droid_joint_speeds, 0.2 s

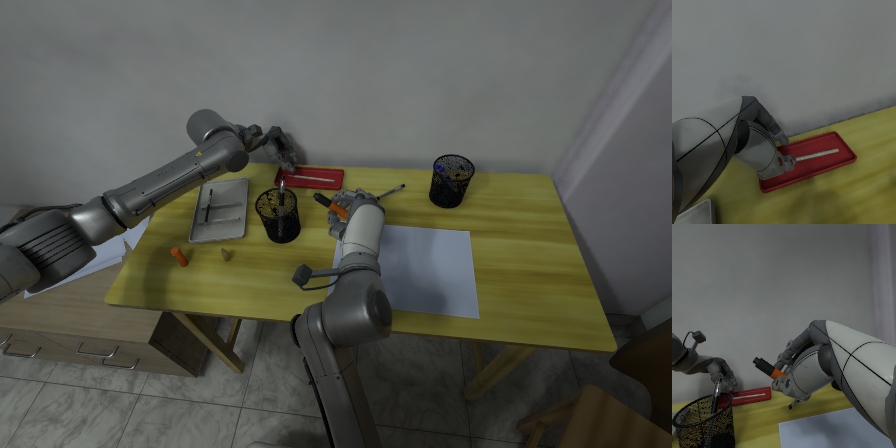R joints 1 6 -25 120 -29 -38 72, 608 -110 157, 70 50 -51, 71 -43 56, 9, tips 16 33 135, 25 59 135, 5 59 134, -12 69 132. L joints 54 23 -46 66 46 -45 55, 831 49 56, 1 -52 -85, -100 -1 0, 9, tips 16 -32 134, 17 -69 135, 7 -47 79, -11 -44 71. Torso joints 652. Base. Camera 199 -199 627, 61 14 -78, 16 -99 -6

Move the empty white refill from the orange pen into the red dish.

[0.00, 0.00, 0.00, 0.00, 0.00, 0.00, 0.00, 1.00, 0.000, 0.000, 0.000, 0.000, 0.000, 0.000, 0.000, 0.000, 0.000, 0.000, 0.000, 0.000, -0.03, 0.10, 0.10, 0.36, -0.27, -0.30, 0.39, 0.91, 0.000, 0.000, 0.000, 0.000, 0.000, 0.000, 0.000, 0.000, 0.000, 0.000, 0.000, 0.000, 0.000, 0.000, 0.000, 0.00]
